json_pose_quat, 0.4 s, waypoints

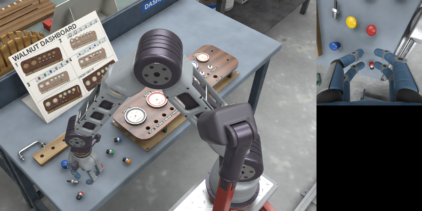R 659 300 65, 8 2 -100, -96 -28 -8, 23, tips 19 -20 146, 18 20 146, -18 20 147, -18 -20 147. Base. Camera 0 626 1184, 46 -48 -74, -72 -69 0
{"arm": {"position": [0.659, 0.300, 0.065], "rotation": [0.031, -0.801, 0.598, -0.027], "gripper": 0.023, "thumb": [0.019, -0.020, 0.146], "index": [0.018, 0.020, 0.146], "middle": [-0.018, 0.020, 0.147], "ring": [-0.018, -0.020, 0.147]}, "base": [0.000, 0.000, 0.000]}

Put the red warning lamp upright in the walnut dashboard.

{"arm": {"position": [0.649, 0.331, 0.045], "rotation": [0.038, -0.829, 0.558, -0.027], "thumb": [0.019, -0.020, 0.147], "index": [0.018, 0.019, 0.146]}}
